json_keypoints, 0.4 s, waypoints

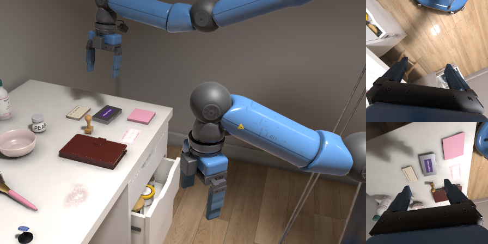R 528 -676 169, 14 11 -98, -63 77 0, 84. L 531 -45 145, 0 0 -100, 0 100 0, 94. Camera 889 472 700, -43 -74 -51, -88 47 6
{"right": {"points": [511.5, -689.2, 287.1, 560.7, -716.5, 169.0, 494.9, -635.9, 168.8]}, "left": {"points": [530.6, -44.9, 265.4, 530.7, 12.0, 145.4, 530.8, -102.0, 145.5]}}

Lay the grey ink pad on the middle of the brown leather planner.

{"right": {"points": [511.2, -689.2, 214.0, 560.5, -716.5, 96.0, 494.7, -635.9, 95.7]}, "left": {"points": [530.5, -44.7, 192.4, 530.6, 12.2, 72.4, 530.6, -101.8, 72.5]}}
